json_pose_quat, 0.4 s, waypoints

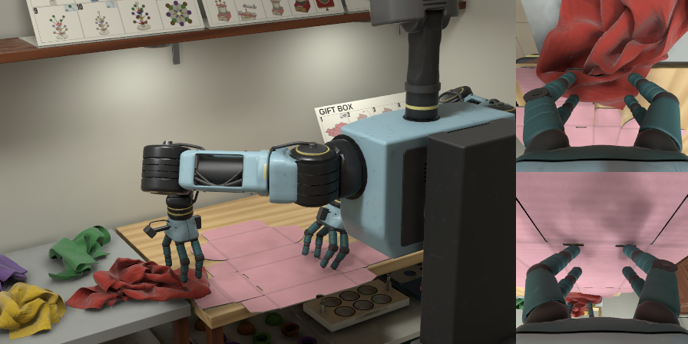R 415 -22 24, 1 42 -91, -100 2 -1, 57, tips 19 -37 130, 19 36 131, -19 39 131, -19 -39 131. L 519 302 45, 3 0 -100, 100 -1 3, 70, tips 19 43 131, 19 -43 132, -19 -43 131, -19 43 131. Base. Camera -972 952 827, 82 -47 -32, -51 -86 -3
{"right": {"position": [0.415, -0.022, 0.024], "rotation": [0.155, -0.685, 0.696, 0.147], "gripper": 0.057, "thumb": [0.019, -0.037, 0.130], "index": [0.019, 0.036, 0.131], "middle": [-0.019, 0.039, 0.131], "ring": [-0.019, -0.039, 0.131]}, "left": {"position": [0.519, 0.302, 0.045], "rotation": [0.010, 0.711, 0.703, 0.013], "gripper": 0.070, "thumb": [0.019, 0.043, 0.131], "index": [0.019, -0.043, 0.132], "middle": [-0.019, -0.043, 0.131], "ring": [-0.019, 0.043, 0.131]}, "base": [0.000, 0.000, 0.000]}

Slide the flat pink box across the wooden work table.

{"right": {"position": [0.415, -0.021, 0.020], "rotation": [0.155, -0.686, 0.695, 0.151], "gripper": 0.064, "thumb": [0.019, -0.041, 0.131], "index": [0.019, 0.039, 0.131]}, "left": {"position": [0.519, 0.302, 0.029], "rotation": [0.017, 0.711, 0.703, 0.016], "index": [0.019, -0.042, 0.132], "middle": [-0.019, -0.044, 0.131]}, "base": [0.001, 0.000, 0.000]}
